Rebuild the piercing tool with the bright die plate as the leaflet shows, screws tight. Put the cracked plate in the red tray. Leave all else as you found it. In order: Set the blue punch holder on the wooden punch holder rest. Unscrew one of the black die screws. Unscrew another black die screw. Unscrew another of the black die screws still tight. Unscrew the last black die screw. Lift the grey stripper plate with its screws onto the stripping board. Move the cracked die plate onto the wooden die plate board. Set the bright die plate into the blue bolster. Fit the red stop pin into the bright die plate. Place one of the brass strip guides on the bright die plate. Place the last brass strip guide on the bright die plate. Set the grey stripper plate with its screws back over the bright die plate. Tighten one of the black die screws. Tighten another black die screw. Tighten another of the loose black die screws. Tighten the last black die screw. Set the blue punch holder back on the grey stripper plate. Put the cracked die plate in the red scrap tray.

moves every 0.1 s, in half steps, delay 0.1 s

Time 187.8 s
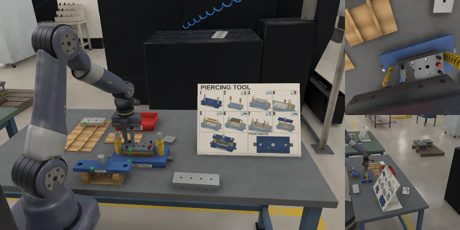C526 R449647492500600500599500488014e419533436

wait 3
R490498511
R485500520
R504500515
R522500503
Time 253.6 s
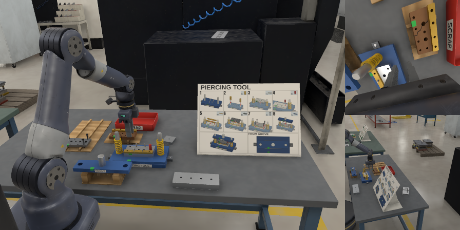C526 R447645508501600500511500599027e420536444

R455514597
R458514593
R467510574
R476506553500498502500
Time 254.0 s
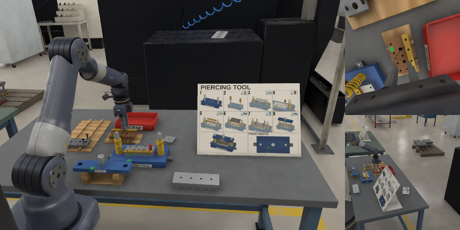C526 R437649530501600500511500599027e417547461

R488500527
R497500506502500500500
hold
hold
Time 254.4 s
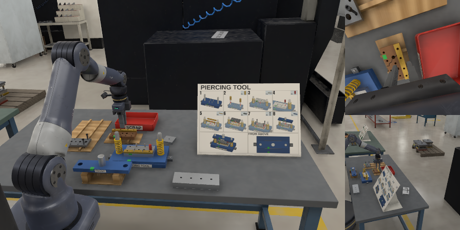C526 R436649534501600500511500599027e417549463

hold
hold
R502496498
hold
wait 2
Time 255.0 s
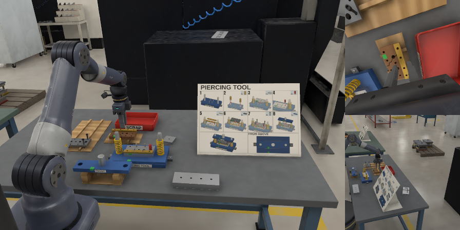C526 R436649534500600500511500599027e417549463

R501514496
R501530496
R500532498
R500524498
R500512498
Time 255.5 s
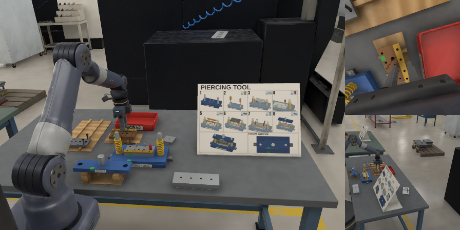C526 R436654534500600500511500599027e417551465

hold
hold
R500498498500500500474
hold
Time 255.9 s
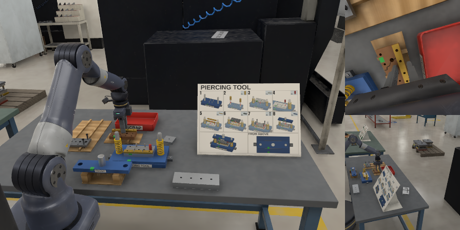C526 R436655534500600500511500599026e417551465

hold
hold
hold
hold
R503476494
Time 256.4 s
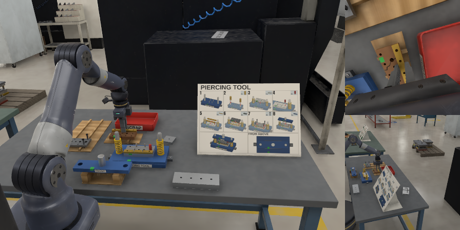C526 R436655534500600500511500599016e417551465

R506454489
R517444470
R528446448
R541462429
